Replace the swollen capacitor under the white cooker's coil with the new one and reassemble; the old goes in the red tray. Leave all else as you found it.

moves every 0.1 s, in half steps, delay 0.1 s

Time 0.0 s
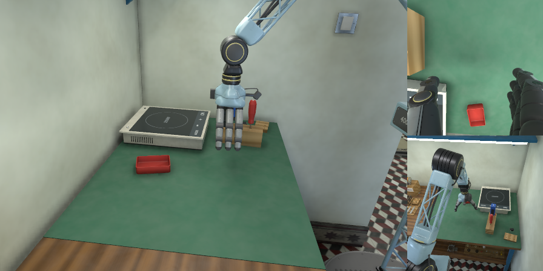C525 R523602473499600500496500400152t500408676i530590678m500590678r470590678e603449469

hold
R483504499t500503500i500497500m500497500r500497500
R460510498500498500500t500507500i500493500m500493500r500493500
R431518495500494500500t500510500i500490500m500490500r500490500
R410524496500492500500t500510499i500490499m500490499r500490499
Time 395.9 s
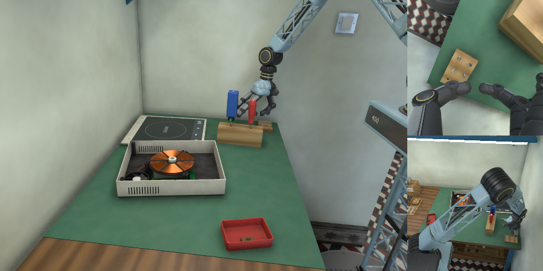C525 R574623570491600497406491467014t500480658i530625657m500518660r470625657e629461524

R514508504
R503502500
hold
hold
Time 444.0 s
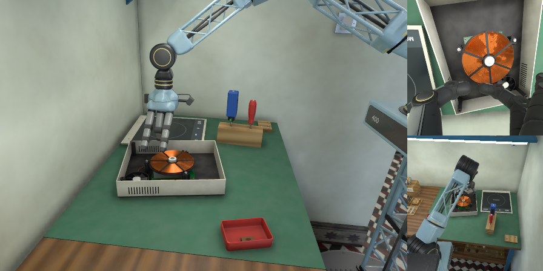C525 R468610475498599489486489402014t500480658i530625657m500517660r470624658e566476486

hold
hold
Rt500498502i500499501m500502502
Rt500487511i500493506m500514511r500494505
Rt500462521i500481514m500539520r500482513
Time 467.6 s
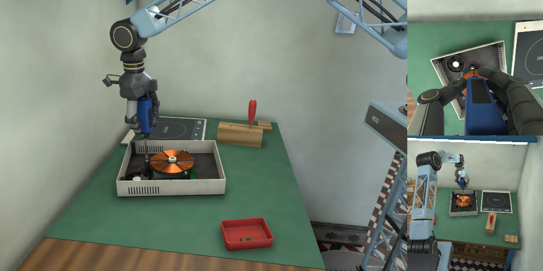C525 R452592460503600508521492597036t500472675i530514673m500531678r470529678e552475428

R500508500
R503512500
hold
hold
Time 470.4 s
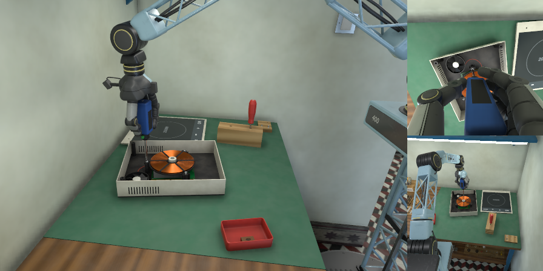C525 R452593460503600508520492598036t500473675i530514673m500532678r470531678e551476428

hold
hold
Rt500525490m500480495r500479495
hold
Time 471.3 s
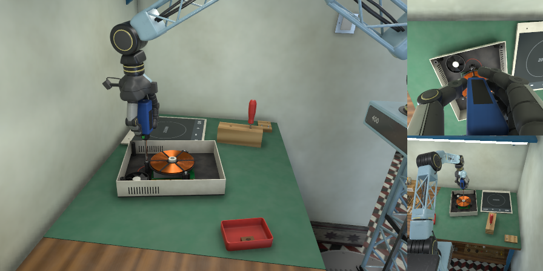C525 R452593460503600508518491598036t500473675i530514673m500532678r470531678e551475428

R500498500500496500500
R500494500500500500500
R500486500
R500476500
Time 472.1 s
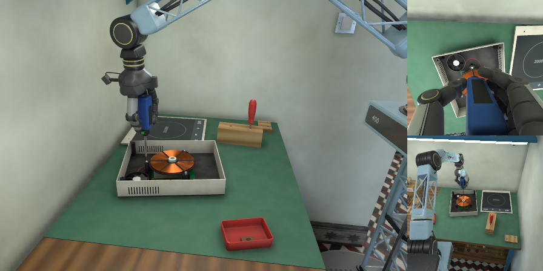C525 R452589460503600508516491598036t500473675i530514673m500532678r470530678e553473428

hold
hold
R501488501
R504482499
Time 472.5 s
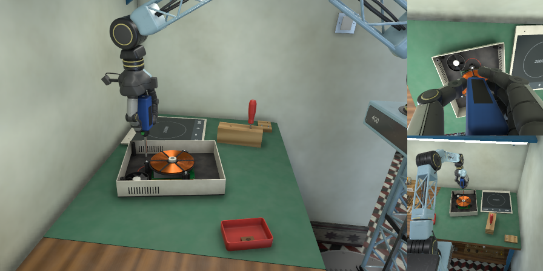C525 R452588460503600508516491598036t500473675i530514673m500532678r470530678e553473428

R523480490500502500500
R545486478500504500500
R568488468500504500500
R584488462501504499500
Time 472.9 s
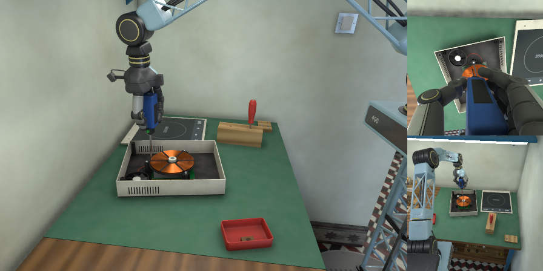C525 R461586456503600508518491598036t500473675i530514673m500532678r470530678e559464425

R594492458501504499500
R594500458501504499500
R584504462
R570504470499502499500
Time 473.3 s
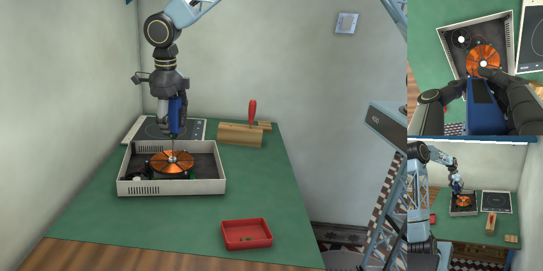C525 R480586447503600509521491597036t500473675i530514673m500532678r470530678e571451418

R551504479
R535504488
R517502492500500497500
hold
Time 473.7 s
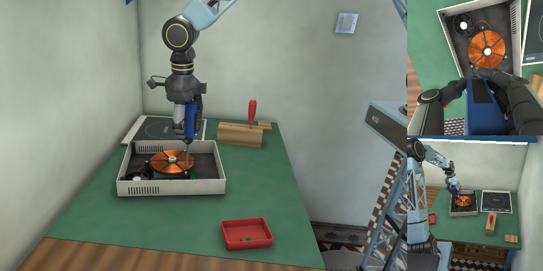C525 R488587443503600508521491597036t500473675i530514673m500532678r470530678e575447416

hold
hold
R493500501
R484504501501500499500
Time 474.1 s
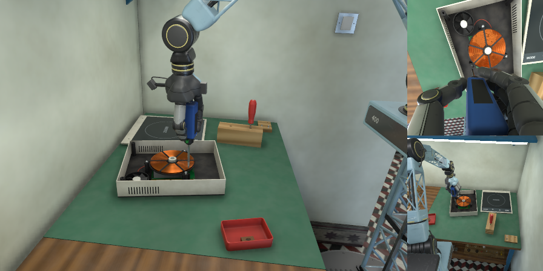C525 R488587444504600508521491597036t500473675i530514673m500532678r470530678e574448416

R487506501
R494504500
R501504501
R501510501
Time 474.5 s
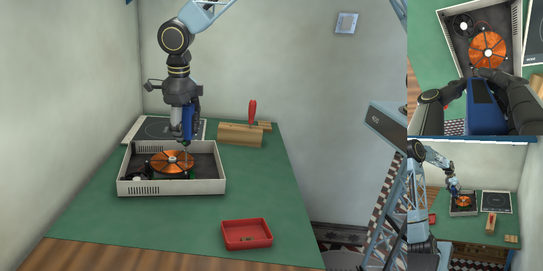C525 R486589444504600509521490597036t500473675i530514673m500532678r470530678e573449416

R501512499
R501510499
R500508500
R500508500
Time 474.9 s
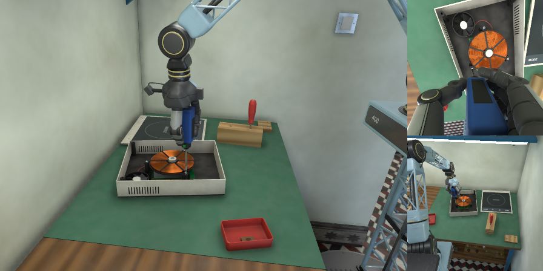C525 R486592444504599509521490597036t500473675i530514673m500532678r470530678e571451416

R500508500
R500510500
R500510500
hold
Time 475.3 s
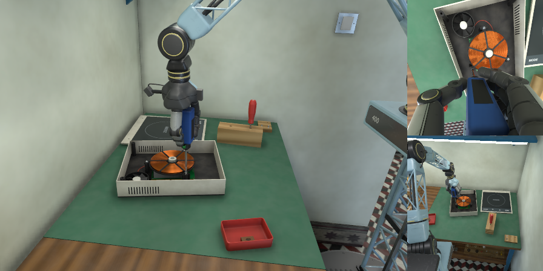C525 R486592444504599509521490597036t500473675i530514673m500532678r470530678e571451416

hold
hold
hold
R501510499
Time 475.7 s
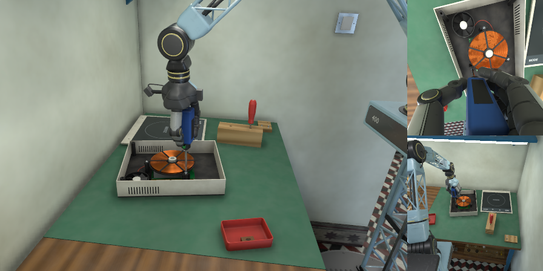C525 R486592444504599509521490597036t500473675i530514673m500532678r470530678e571451416

R501512499t500525491m500479494r500480494
hold
R501514501
hold
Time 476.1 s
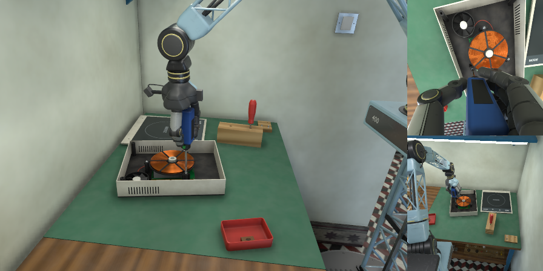C525 R486592444504599509521490597036t500473675i530514673m500532678r470530678e571451415

hold
hold
hold
hold
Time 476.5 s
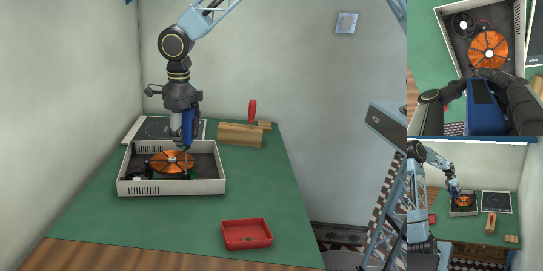C525 R486592444504599509521490597036t500473675i530514673m500532678r470530678e571451416

R501514499
hold
hold
hold
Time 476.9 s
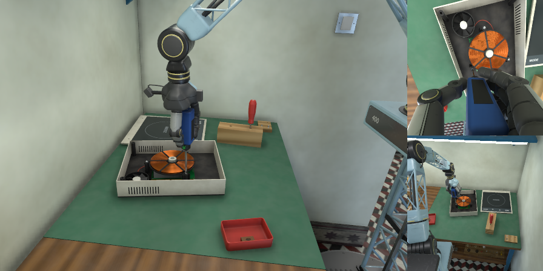C525 R486593444504599509521490597036t500473675i530514673m500532678r470530678e571451416

hold
R503514500
hold
hold
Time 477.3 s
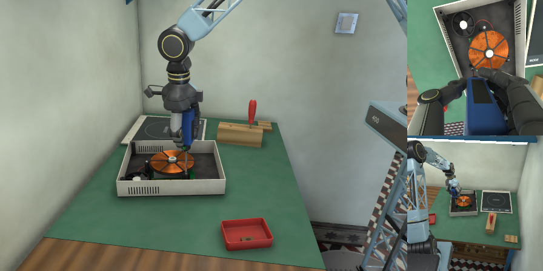C525 R486593444504599509521490597036t500473675i530514673m500532678r470530678e571452416

Rt500527489m500481495r500482495
R500514500
hold
hold
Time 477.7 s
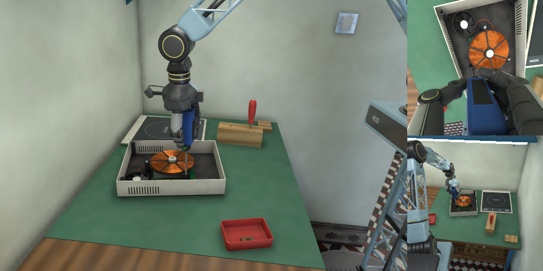C525 R486593444504600509520490598036t500473675i530514673m500532678r470532678e571451416

hold
hold
hold
hold
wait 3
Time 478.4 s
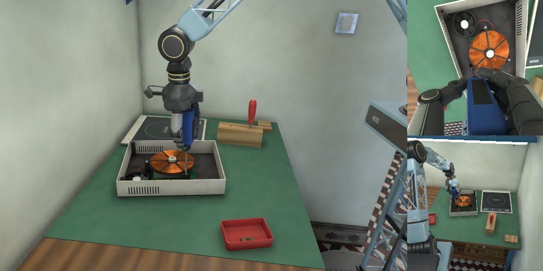C525 R486593443504599509519490598036t500473675i530514673m500532678r470532678e571452416

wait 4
R501514501
hold
hold
R501506501
R501500501
R501498501501500501500
R500496500501496501500
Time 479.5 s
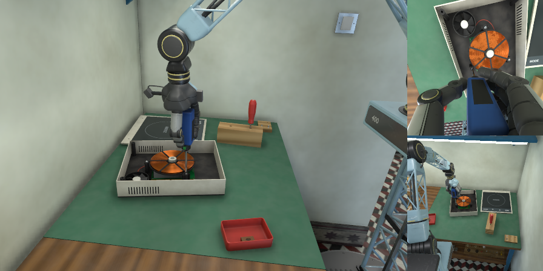C525 R486593444504599509519490598036t500473675i530514673m500532678r470531678e571451416

R500494500
R500490500
R500480500
R501470501
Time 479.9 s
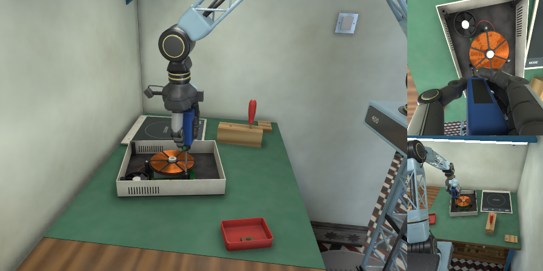C525 R486593443504599509517490598036t500473675i530514673m500532678r470531678e572451416

R501472501
hold
hold
hold
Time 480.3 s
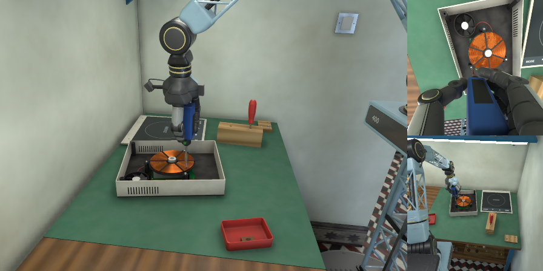C525 R486589444503599510518490598036t500473675i530514673m500532678r470531678e573449416

hold
hold
R500490500
R503482503
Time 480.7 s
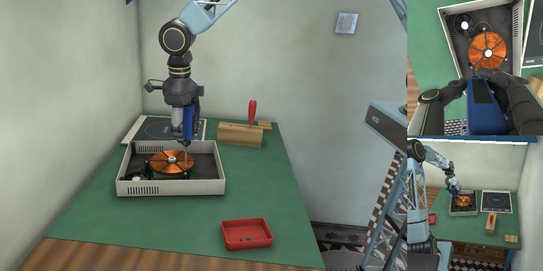C525 R486588444504599510518490598036t500473675i530514673m500532678r470531678e573449416

R513476523500498500500
R526476549
R538470578
R546464596
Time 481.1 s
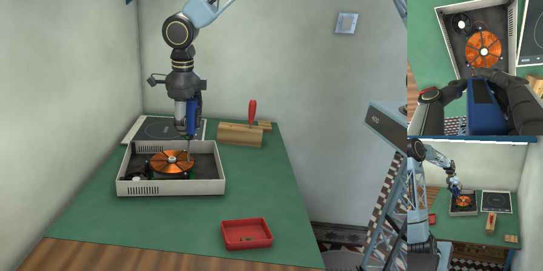C525 R490584451503599510517490598036t500473675i530514673m500532678r470531678e578444420

R551462602
R553464603
R553468606499498499500
R552476609
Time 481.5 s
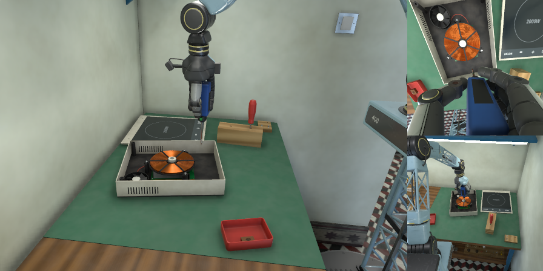C525 R502576476503600509516490598036t500473675i530514673m500532678r470531678e585438431

R552486609
R554496608
R553508606
R553516606500498500500
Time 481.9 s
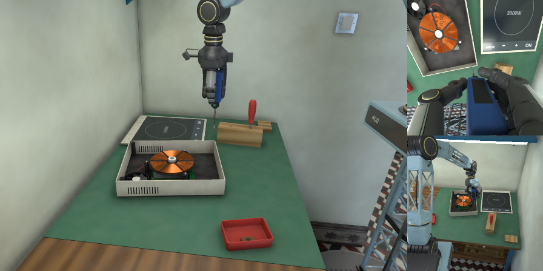C525 R513575497503600509516491598036t500473675i530514673m500532678r470531678e588436442

R553522606
R553526603
R547526595
R541520581
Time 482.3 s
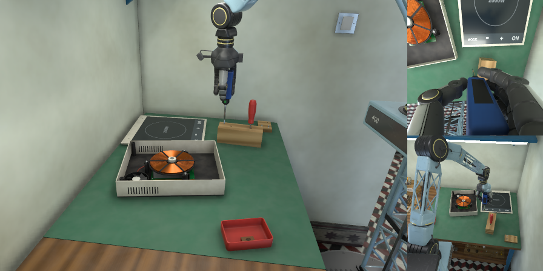C525 R524580520503600508515491598036t500473675i530514673m500532678r470531678e588439454

R529514560
R519510539
R509504519
R504498504
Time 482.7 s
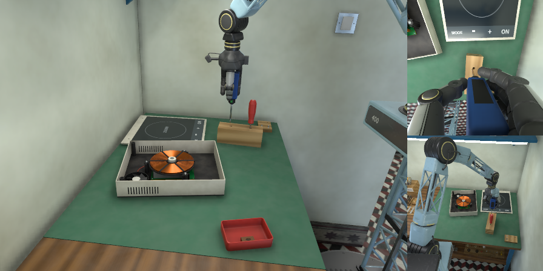C525 R530584532503600509515491598036t500473675i530514673m500532678r470531678e587440460

hold
hold
hold
hold
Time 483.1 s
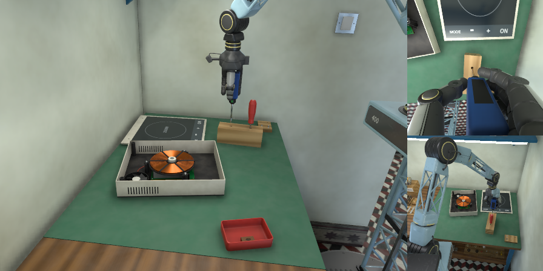C525 R530584532503600509515491598036t500473675i530514673m500532678r470531678e587440460

R501508499501498499500
R501516499
R501520499
R503516500
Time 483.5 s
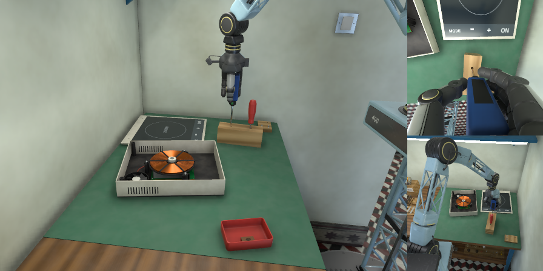C525 R530587532504599510514490598036t500473675i530514673m500532678r470531678e586442460

R501516499
R500514500
R500508500
hold
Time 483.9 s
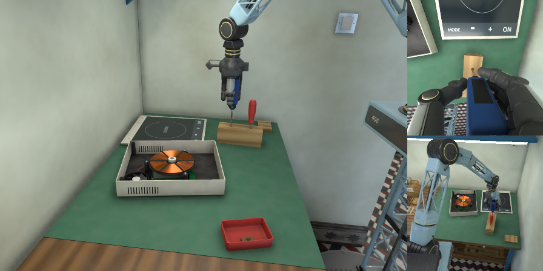C525 R531590532504599510514490598036t500473675i530514673m500532678r470531678e584443461

hold
hold
R499516501
R499536501
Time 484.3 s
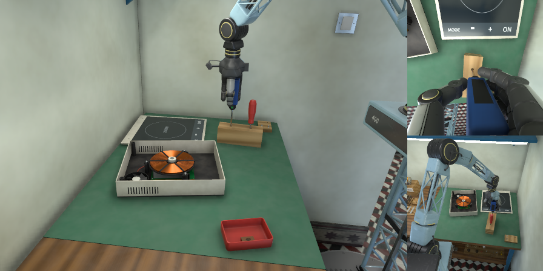C525 R530593532504599510514490598036t500473675i530514673m500532678r470531678e584444461

R500546500500502500500
R501546499
R501536499
R500526500
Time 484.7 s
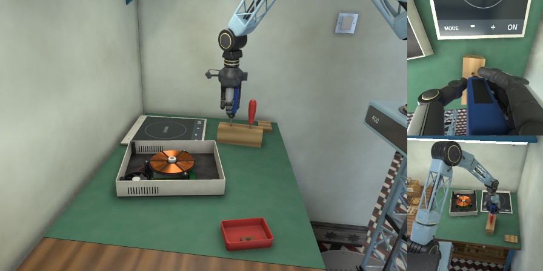C525 R530602532504599510515490598036t500473675i530514673m500532678r470531678e579448464

R500512500
hold
hold
R500500500t500519493m500484496r500485496
Rt500507498m500495499r500495499
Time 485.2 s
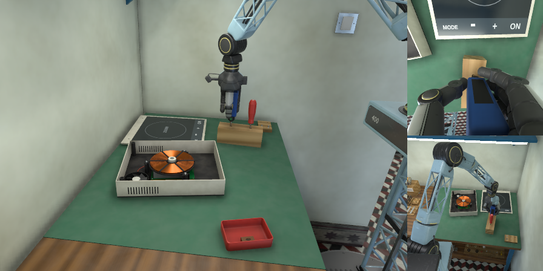C525 R530603532504599510515490598036t500473675i530514673m500532678r470531678e578449465

Rt500499500m500501500r500501500
Ri500501500
R500498500i500502500m500501500r500501500
Rt500500499m500501500r500501500
Rt500498500i500504501m500503500r500503500
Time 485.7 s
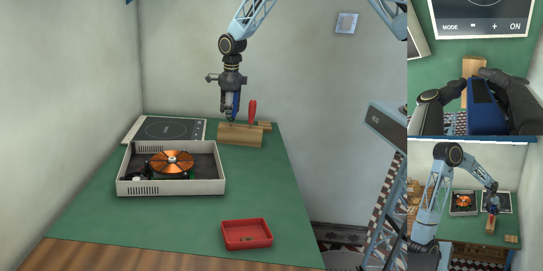C525 R530603532504599510515490598041t500470675i530515674m500535679r470533679e578449465

Rt500492500i500511502m500506500r500506500
Rt500487500i500519503m500508499r500508499
Ri500519503
Rt500493500i500514502m500503499r500503499
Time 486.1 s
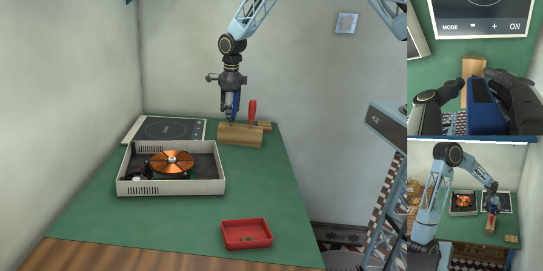C525 R530603532504599510515490598059t500459675i530534677m500542678r470541678e578449465

Rm500499500r500499500
Ri500504501r500499500
Rm500497501
Rm500498500
hold
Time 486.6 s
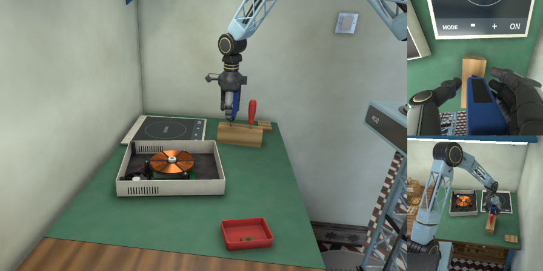C525 R530603532504599510515490598058t500458675i530539678m500539678r470540678e578449465

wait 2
R500494500
R501470501499502501500e520482501
R501442501497504503500e534468496
R503412503497504503500e546456488
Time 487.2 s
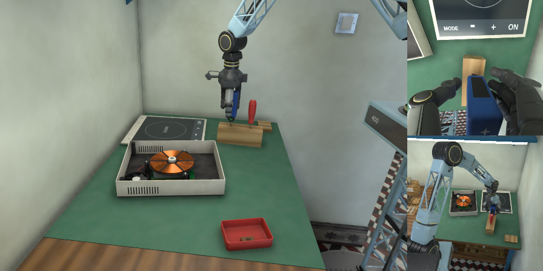C525 R531594533502600508517491598058t500458675i530539678m500539678r470540678e582446464

R503396503494504503500
R503398503494504503500
R500414503496502501500t500498500i500503500m500503500r500502500
R483436499496486501500t500494500i500506500m500506500r500505500
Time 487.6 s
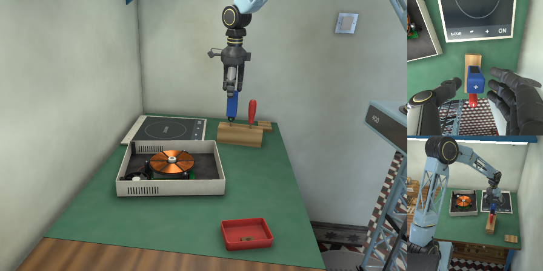C525 R531576533501600506519494598059t500458675i530540678m500540678r470540678e593437461

R468456497494468500500t500491500i500509500m500509500r500509500
R451478496494450500500t500489500i500511500m500511500r500511500
R435494491494434500500t500488500i500512500m500512500r500512500
R430508491493428498500t500488500i500512500m500512500r500512500
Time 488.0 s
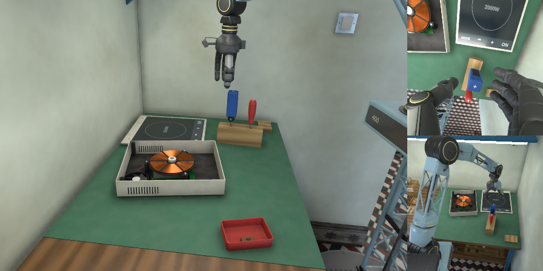C525 R521570532499600502483498599080t500448675i530551678m500551678r470551678e593438464

R430518491494426497500t500490500i500509500m500509500r500509500
R430524491496426498500i500506500
R428526489496426498500
R428530489494426497500
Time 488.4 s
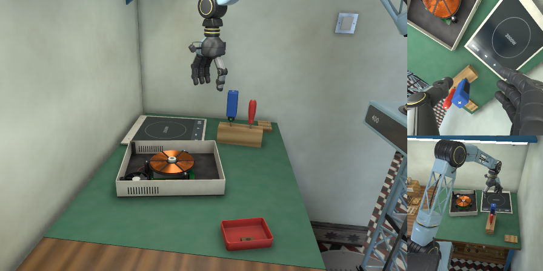C525 R505574529502600499433502574098t500439675i530560678m500560678r470560678e585446472

R430534491496428496500m500501500r500501500
R430534491497428497500
R430534488497426497500
R428536489499426496500
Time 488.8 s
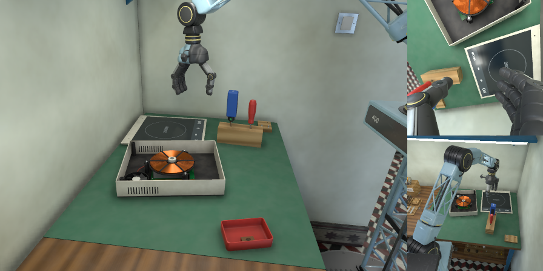C525 R488583527507600499402508520099t500438675i530560678m500560678r470560678e575459479

R428538489499426496500
R430536488500426497500
R431536489502428496500
R430536488502428496500
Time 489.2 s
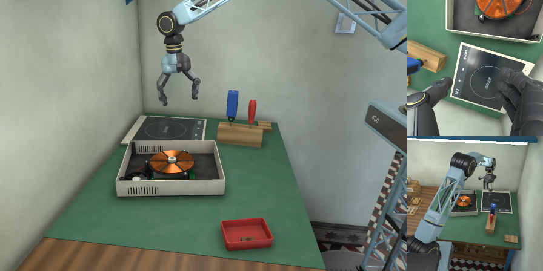C525 R474589525511599503405511471099t500438675i530560678m500560678r470560678e565474482

R428538486503426497500
R431536489504426496500
R431536489504426496500
R430538488504426499500
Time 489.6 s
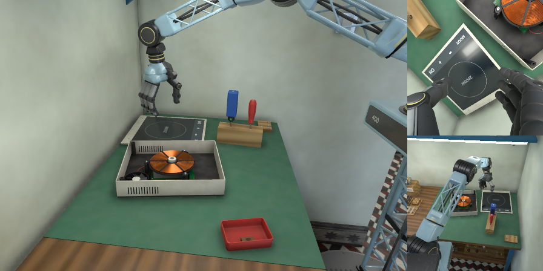C525 R459598522510599511436515425099t500438675i530560678m500560678r470560678e555490481

R433536488506428500500
R440530490506434500500
R445528490506444500500
R459520494503458500500
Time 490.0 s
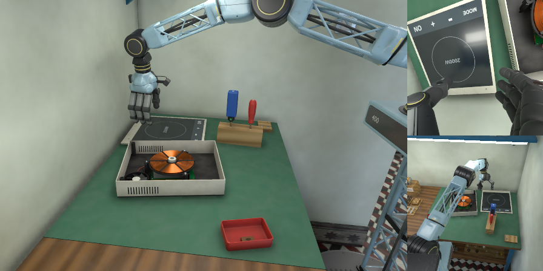C525 R445605520504598518480519404099t500438675i530560678m500560678r470560678e549503478

R475512496501472501500
R489506499501486501500
hold
hold
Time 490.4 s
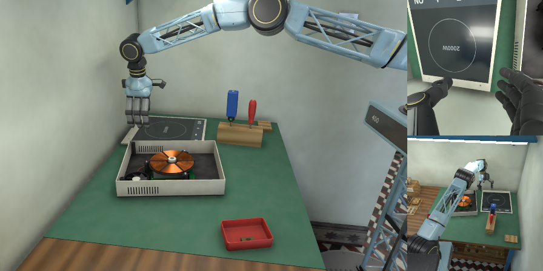C525 R442607520502598519493519402099t500438675i530560678m500560678r470560678e548506478

hold
R497520500
R494542500
R493556501500498500500
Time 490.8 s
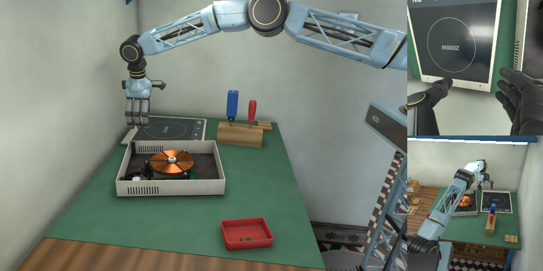C525 R441613520502598519493519402099t500438675i530560678m500560678r470560678e547509478

R496556501
R496554501
R494552500
R494546500
